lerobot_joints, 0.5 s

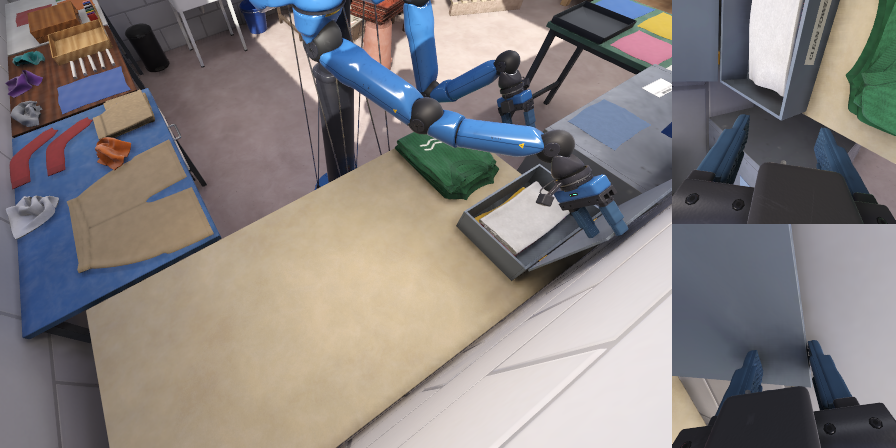R joints -11 66 40 -25 -48 -62, 924 -127 1159, 87 -16 -46, 46 -9 89, 50. L joints 5 14 123 10 -97 -100, 589 218 1028, 64 -12 -76, -74 13 -65, 71. Torso joints 666. Base. Camera 773 -789 1792, -41 32 -85, 69 72 -6
{"right_j1.pos": -10.7, "right_j2.pos": 65.5, "right_j3.pos": 40.0, "right_j4.pos": -25.3, "right_j5.pos": -47.7, "right_j6.pos": -61.9, "right_grip.pos": 53, "left_j1.pos": 4.5, "left_j2.pos": 14.1, "left_j3.pos": 123.3, "left_j4.pos": 9.8, "left_j5.pos": -97.5, "left_j6.pos": -99.8, "left_grip.pos": 75, "t1.pos": 666.5, "forward.pos": 0.0, "left.pos": 0.0, "turn_left.pos": 0.0}

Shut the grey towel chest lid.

{"right_j1.pos": -11.2, "right_j2.pos": 61.8, "right_j3.pos": 48.0, "right_j4.pos": -24.1, "right_j5.pos": -52.0, "right_j6.pos": -63.9, "right_grip.pos": 52, "left_j1.pos": 4.5, "left_j2.pos": 14.2, "left_j3.pos": 123.3, "left_j4.pos": 9.8, "left_j5.pos": -97.5, "left_j6.pos": -99.8, "left_grip.pos": 75, "t1.pos": 666.3, "forward.pos": 0.0, "left.pos": -0.2, "turn_left.pos": 0.0}
